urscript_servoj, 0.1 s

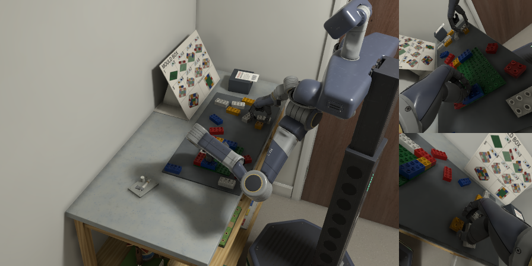R joints 86 22 -118 124 3 -79 29, 378 -115 51, 0 0 -100, 98 18 0, 39, tips 15 20 125, 24 74 125, 6 73 125, -10 40 66, -22 40 59. L joints 77 53 -85 91 88 -80 -70, 412 256 51, 1 -1 -100, -20 98 -1, 0, tips 15 -45 123, 23 -50 123, 4 -46 123, -10 -41 57, -21 -40 52. Torso joints 603. Base. Camera -301 1441 1269, 43 -66 -62, -83 -56 3
servoj([1.5074, 0.3857, -2.0529, 2.1622, 0.0449, -1.3858, 0.5098]) # right
rq_move(151) # right
set_thumb([0.015, 0.020, 0.125]) # right
set_index([0.024, 0.074, 0.125]) # right
set_middle([0.006, 0.073, 0.125]) # right
set_ring([-0.010, 0.040, 0.066]) # right
set_little([-0.022, 0.040, 0.059]) # right
servoj([1.3473, 0.9202, -1.4887, 1.5904, 1.5318, -1.3935, -1.2130]) # left
rq_move(255) # left
set_thumb([0.015, -0.045, 0.123]) # left
set_index([0.023, -0.050, 0.123]) # left
set_middle([0.004, -0.046, 0.123]) # left
set_ring([-0.010, -0.041, 0.057]) # left
set_little([-0.021, -0.040, 0.052]) # left
set_torso([0.603])
set_base([0.000, 0.000, 0.0000])

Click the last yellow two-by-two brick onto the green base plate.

servoj([1.4945, 0.3706, -2.0334, 2.1602, 0.0422, -1.3972, 0.4969]) # right
rq_move(152) # right
set_thumb([0.015, 0.020, 0.124]) # right
set_index([0.024, 0.073, 0.125]) # right
set_ring([-0.010, 0.040, 0.065]) # right
set_little([-0.021, 0.040, 0.059]) # right
servoj([1.3494, 0.9002, -1.5141, 1.5529, 1.5014, -1.3798, -1.2478]) # left
set_thumb([0.015, -0.043, 0.123]) # left
set_index([0.024, -0.055, 0.126]) # left
set_middle([0.005, -0.049, 0.125]) # left
set_ring([-0.010, -0.041, 0.056]) # left
set_little([-0.021, -0.041, 0.051]) # left
set_torso([0.601])
set_base([0.000, 0.000, -0.0002])
